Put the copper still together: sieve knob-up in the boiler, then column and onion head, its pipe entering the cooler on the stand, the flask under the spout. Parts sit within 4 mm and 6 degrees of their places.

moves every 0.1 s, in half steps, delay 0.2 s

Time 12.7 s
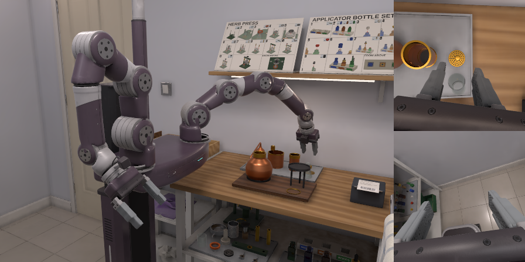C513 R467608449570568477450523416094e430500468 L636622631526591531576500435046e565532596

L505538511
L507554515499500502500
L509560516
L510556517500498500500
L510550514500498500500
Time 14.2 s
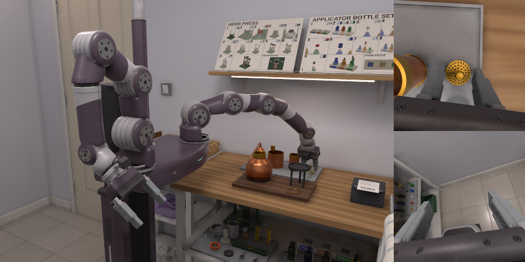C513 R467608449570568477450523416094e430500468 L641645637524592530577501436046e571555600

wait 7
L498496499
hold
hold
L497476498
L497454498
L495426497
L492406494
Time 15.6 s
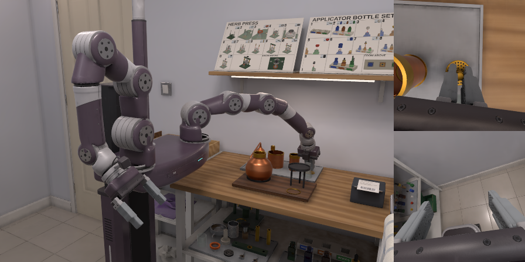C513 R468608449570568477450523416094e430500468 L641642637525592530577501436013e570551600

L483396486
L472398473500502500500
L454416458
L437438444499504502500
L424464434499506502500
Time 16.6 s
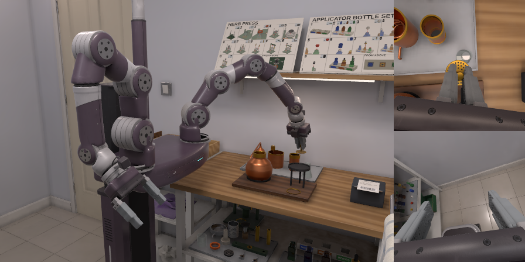C513 R467608449570568477450523416094e430500468 L617612615529591529571500429013e550510586

L407494437499524502500
L405492443498528503500
L406486453498532503500
L410482464499534502500
L422480479499536502500
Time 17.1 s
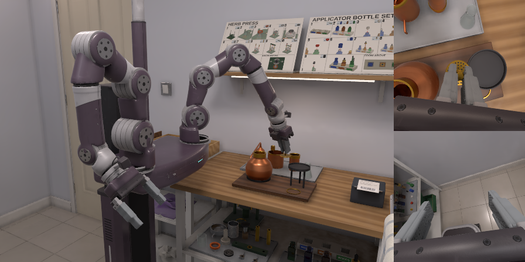C513 R467608449570568477450523416094e430500468 L593611599534591522554501416013e530501580

L435480496499536502500
L448482515499536502500
L461486531500538503500
L473494545502536501500
L483502552500532500500
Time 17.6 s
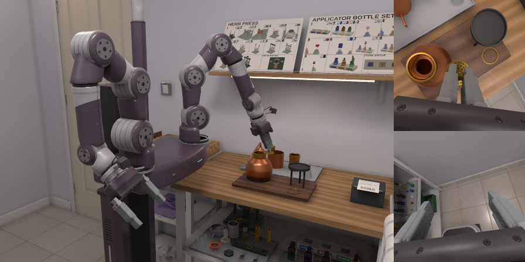C513 R467608449570568477450523416094e430500468 L575605597539592510524500403013e520491583

L489504546500524500500
L495504535500516500500
L498502520502508501500
hold
hold
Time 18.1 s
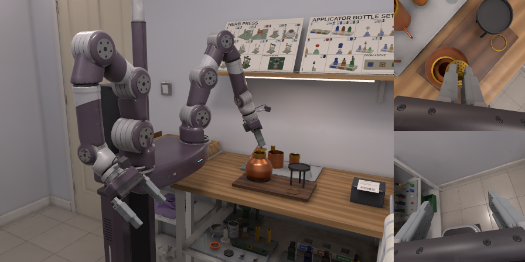C513 R467608449570568477450523416094e430500468 L572605608540592500501499400013e522491592

hold
hold
hold
L503500500
hold
hold
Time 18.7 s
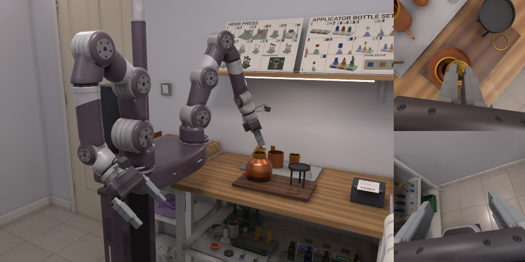C513 R467608449570568477450523416094e430500468 L572605609540592500501500400013e522491592

hold
L497506515498500499500
L495514528498498499500
L497522525
L499524512
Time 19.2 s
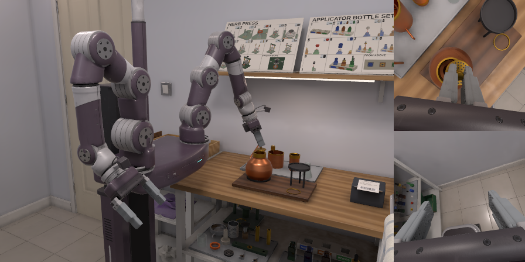C513 R467608449570568477450523416094e430500468 L572607611540592499501499400013e523492594

L499520502
L498516499
L500514497500500500500
L500512500
Re498500499 L500512500e502512501
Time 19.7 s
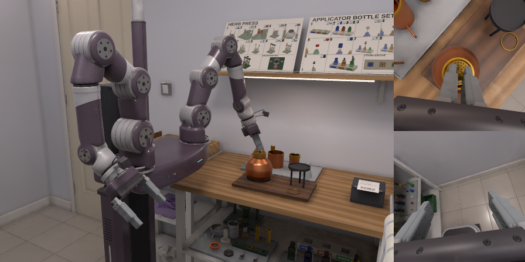C513 R467608449570568477450523416094e430500468 L572613613540592500502499400013e527496597

L500512500
L500508497
hold
hold
hold
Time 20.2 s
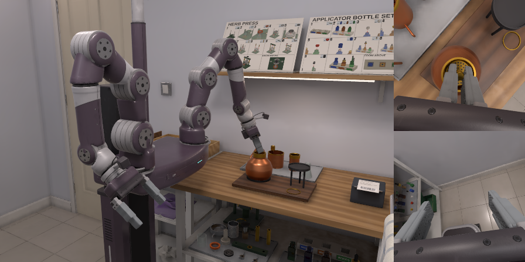C513 R467608449570568477450523416094e430500468 L572615613540592500501499400013e527498598

L500500500500500500500
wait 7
L500500500500500500511
hold
hold
hold
hold
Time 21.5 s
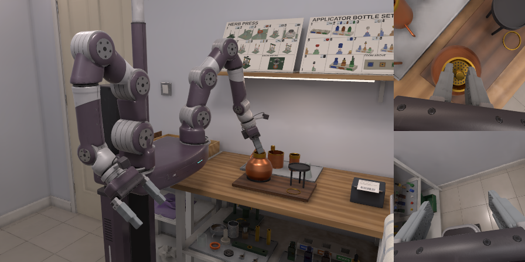C513 R467608449570568477450523416094e430500468 L572615613540592500501499400024e527498598

hold
Re492500487 L491480499499500502500e496480499
L484462501
L491446513499508494500
L502444528498516489518
L529456550496524485500
L553476567495528482531
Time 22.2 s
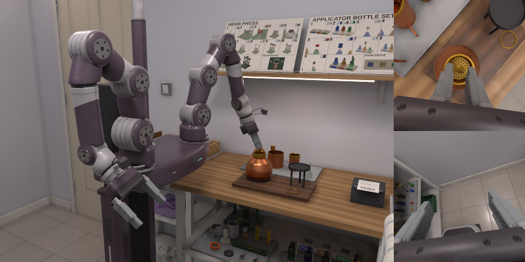C513 R467608449570568477450523416094e429500466 L570606615542591498498499400024e521491597

L572496575495528482500
L580508573496526485519
L585520570498522486500
L586528565499518487509
L585538560499516487500
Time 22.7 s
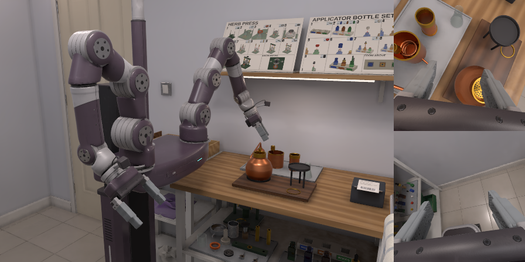C513 R467608449570568477450523416094e429500466 L586604632552583482473496404079e530501613

L586544555499514487500
L583548549499512487500
L578548542500510490500
L560540530500506493500
L541528519502504494500
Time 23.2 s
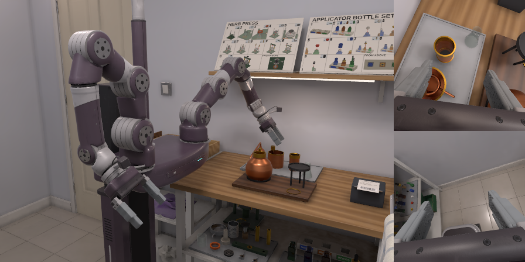C513 R467608449570568477450523416094e429500466 L608615648556578473460497409088e543524627

L521514508
hold
hold
hold
L509512494500500497500
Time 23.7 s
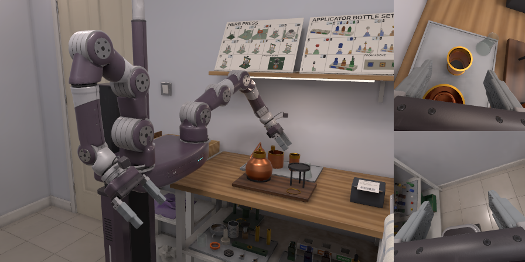C513 R467608449570568477450523416094e429500466 L615621651558577471457499410088e546532629

L521528488
L530540482502500497500
L534546480
L533542481
L528534485
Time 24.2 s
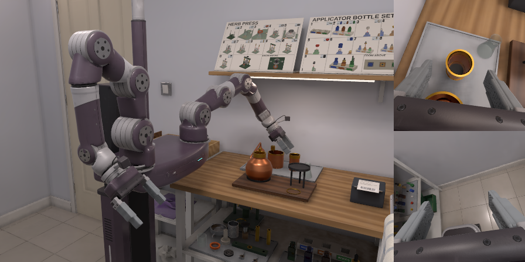C513 R467608449570568477450523416094e429500466 L620627649559576472457500410088e550539629

L521524488
L514516490
L508508496
hold
hold
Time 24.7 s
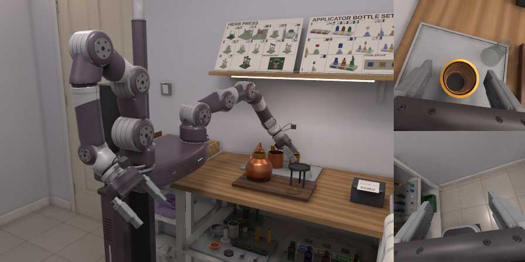C513 R467608449570568477450523416094e429500466 L626635646559576472457500410088e554545628

L498498499500500500460
L498498499500500500460
L498498499500500500460
L498498499500500500488
hold
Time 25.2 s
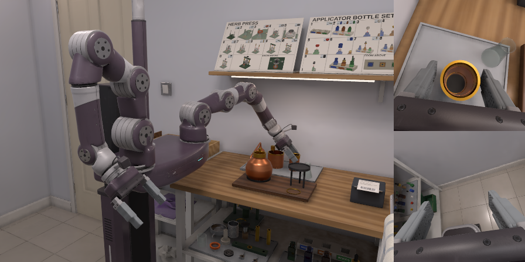C513 R467608449570568477450523416094e429500466 L627636646559576472457500410054e554546628

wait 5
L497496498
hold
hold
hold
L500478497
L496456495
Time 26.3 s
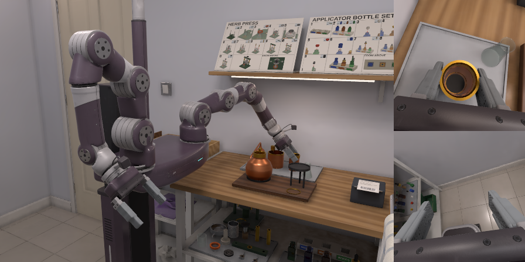C513 R467608449570568477450523416094e429500466 L626636646559576472457500410054e554546628

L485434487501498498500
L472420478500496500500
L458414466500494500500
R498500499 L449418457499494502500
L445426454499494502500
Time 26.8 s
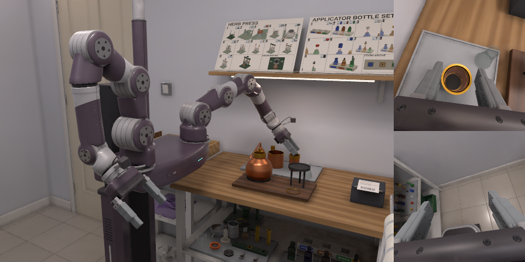C513 R467608449570568477450523416094e429500466 L624624644560575474459501409056e551533625

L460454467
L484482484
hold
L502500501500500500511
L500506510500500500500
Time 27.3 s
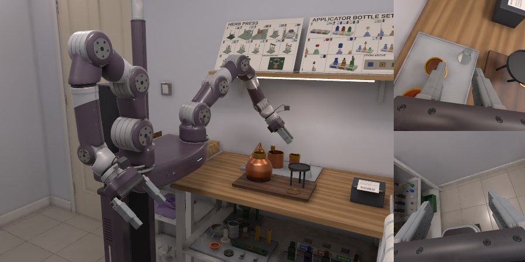C513 R467608449570568477450523416094e429500466 L614609636561575476463501407046e543514618

L499516522500504500540
L501528540499508502500
L503540556499510502500
L504540554499508502500
L503532544500504500500
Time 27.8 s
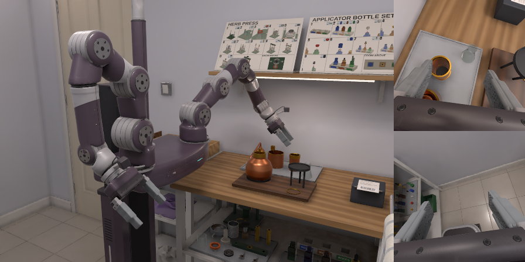C513 R467608449570568477450523416094e429500466 L614613642560576473459500409088e545523624

L502518526
L499506509
hold
hold
hold
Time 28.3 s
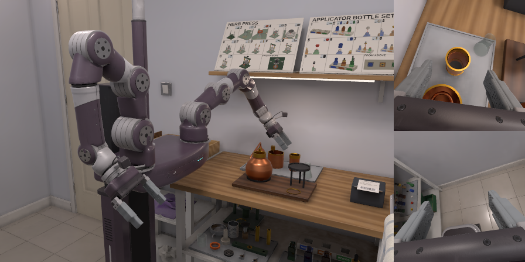C513 R467608449570568477450523416094e429500466 L615620650559576471456500410088e545530629

hold
hold
L501496498
hold
hold
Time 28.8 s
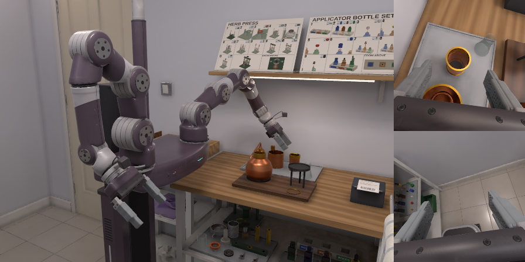C513 R467608449570568477450523416094e429500466 L615620650559576472457500410088e546530629

L502500497
L509512494
L520528489
L530544485
L536550484
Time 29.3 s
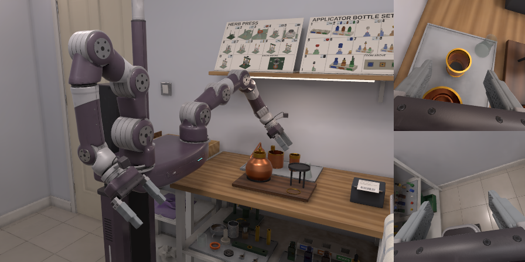C513 R467608449570568477450523416094e429500466 L617623649559576471456500410088e547533629

L533546484
L528538485
L522526486
L514518490
L508508496
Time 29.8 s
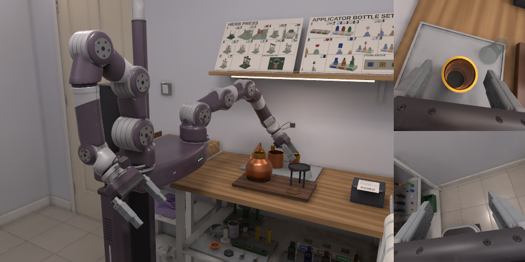C513 R467608449570568477450523416094e429500466 L625634646558576471456499410088e553544627

hold
hold
L497498498500500500460
L497498498500500500460
L498498499500500500470
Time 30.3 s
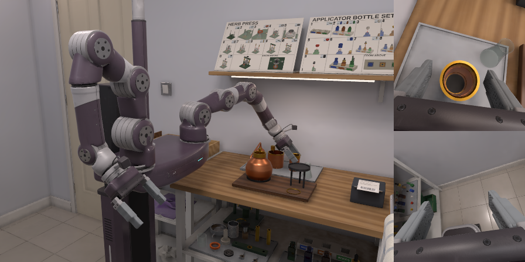C513 R467608449570568477450523416094e429500466 L626636645559576471457500410076e554545627

hold
hold
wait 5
L498480499
L497458498
L484432491502496501500
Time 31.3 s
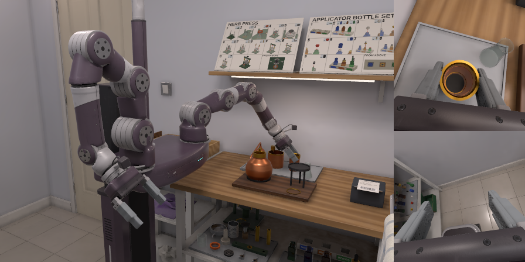C513 R467608449570568477450523416094e429500466 L626636645558576471457499410054e554545627

L468416483502494501500
L451412473500492500500
L439418469498490499500
L430426463499490502500
L425432460499490502500
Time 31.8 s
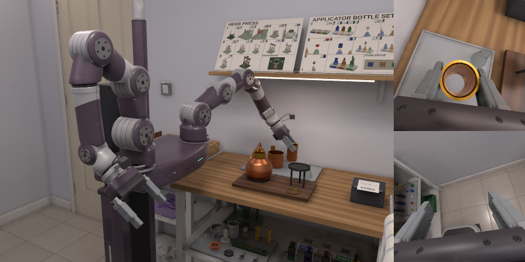C513 R467608449570568477450523416094e429500466 L621619642560576475461501408054e549527623

L423440456499490502500
L420444454499490502500
L418450453499490502500
L417454451499490502500
L420460451499490502500
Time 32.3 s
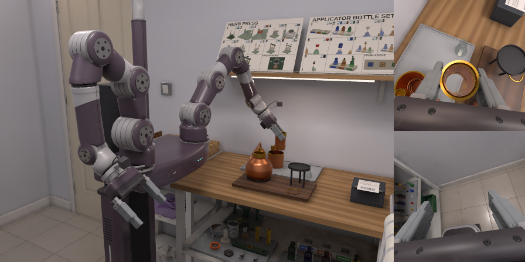C513 R467608449570568477450523416094e429500466 L599601631562576483472501404054e531500609

L425466454499492502500
L442476464499492502500
L460482477499494502500
L480492486
hold
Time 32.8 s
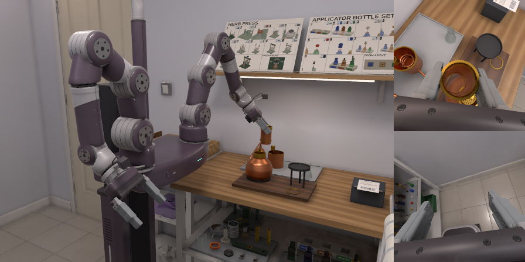C513 R467608449570568477450523416094e429500466 L581592620563576488481501402054e517490597

L500500500498500499500
hold
L500498500
L498498496
L488498482
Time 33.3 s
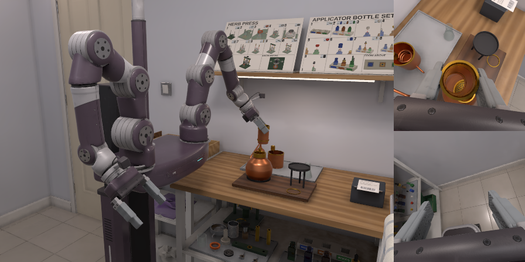C513 R467608449570568477450523416094e429500466 L579591619564576488482500402054e516490597

L479502468
L477512467
L481524475
L490530486
L496530495e514516512
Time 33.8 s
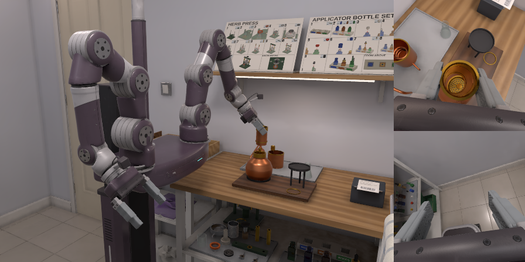C513 R467608449570568477450523416094e429500466 L575593613564576488482500402054e515490595

L500528500
L500524500
L500518500
L498516499
L498514499
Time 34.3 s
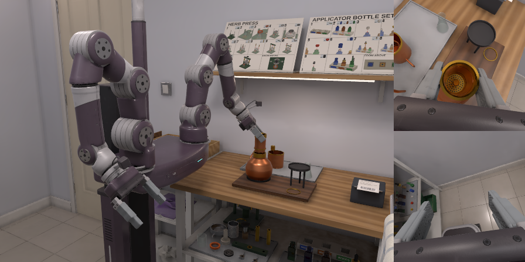C513 R467608449570568477450523416094e429500467 L575601612564576488482500402054e518494599

L500512500
hold
L500502500
hold
hold
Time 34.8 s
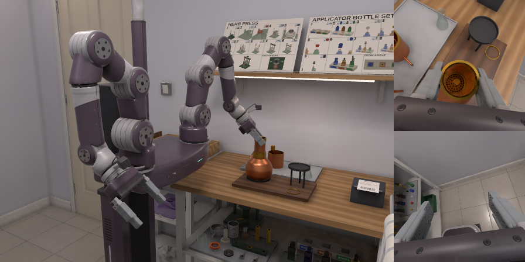C513 R467608449570568477450523416094e429500467 L574604612563576488482499402054e520496601

L501498498500500500522
hold
hold
hold
hold
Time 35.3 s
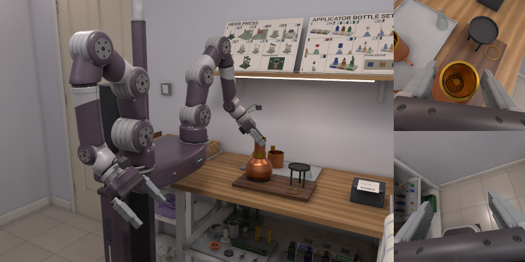C513 R467608449570568477450523416094e429500467 L574604612564576488482499402076e520496601

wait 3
L500500500
hold
L500500500
hold
hold
L487484501
L474468506
L459454520500500497500
L454450538500502497493
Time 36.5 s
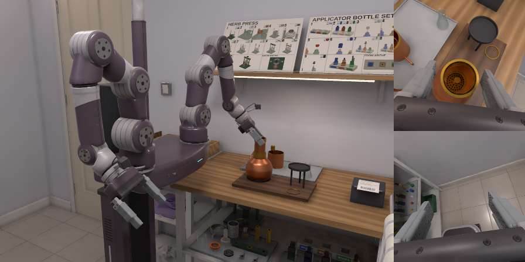C513 R467608449570568477450523416094e429500467 L572601613564576488482500402076e517493599

L466462566499504494500
L487482591499506494493
L513504604499506494500
L531520602499506494494
L543530596499504494500
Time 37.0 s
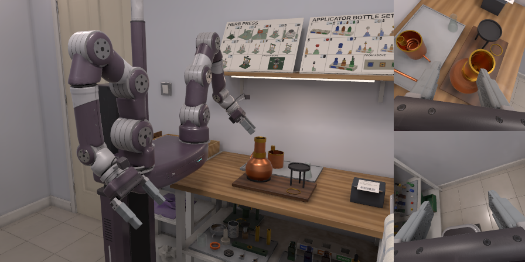C513 R467608449570568477450523416094e429500466 L566594631567572485478500402063e511493607

L551534592501504496497
L554540587501502496500
L557544582501500496500
L555546578501500496500
L551544570
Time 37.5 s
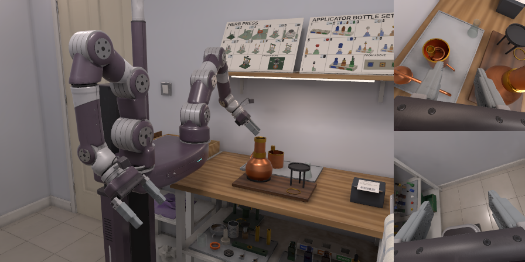C513 R467608449570568477450523416094e429500466 L579604656569570481474499404054e520510627

L540536555502500497500
L528524537
L515510518
hold
L500498500
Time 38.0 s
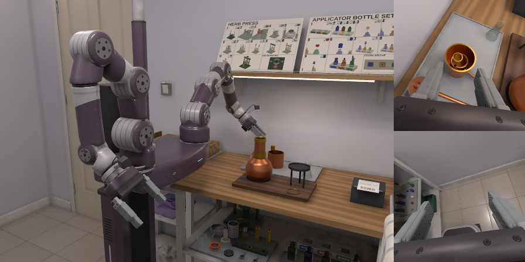C513 R467608450570568477450523416094e429500466 L588612668570569480472500404054e526523636

hold
L501500498
L511512495
L524526490
L536540486
